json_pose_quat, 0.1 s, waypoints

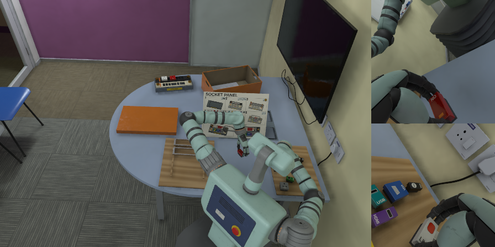R 570 77 104, 1 0 -100, 92 -40 0, 38, tips 13 13 104, 20 64 105, 5 63 105. L 401 300 132, 0 0 -100, 18 98 0, 38, tips 12 -14 104, 20 -64 105, 5 -64 105. Base. Camera -588 -365 1419, 47 56 -68, 77 -63 2
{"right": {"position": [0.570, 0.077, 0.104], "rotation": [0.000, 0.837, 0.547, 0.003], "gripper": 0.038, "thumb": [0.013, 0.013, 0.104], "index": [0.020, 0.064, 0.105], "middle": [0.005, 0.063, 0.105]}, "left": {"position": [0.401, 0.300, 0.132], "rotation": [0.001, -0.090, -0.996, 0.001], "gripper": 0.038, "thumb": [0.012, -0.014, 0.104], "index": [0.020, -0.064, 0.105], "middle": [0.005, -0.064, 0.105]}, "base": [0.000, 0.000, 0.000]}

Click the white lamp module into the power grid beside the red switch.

{"right": {"position": [0.555, 0.061, 0.111], "rotation": [0.000, 0.807, 0.590, 0.001], "gripper": 0.023, "thumb": [0.017, 0.050, 0.091], "index": [0.018, 0.044, 0.100], "middle": [0.004, 0.044, 0.099]}, "left": {"position": [0.400, 0.299, 0.132], "rotation": [-0.001, -0.086, -0.996, 0.003], "gripper": 0.023, "thumb": [0.016, -0.051, 0.091], "index": [0.019, -0.045, 0.100], "middle": [0.004, -0.045, 0.099]}, "base": [0.000, -0.001, 0.000]}
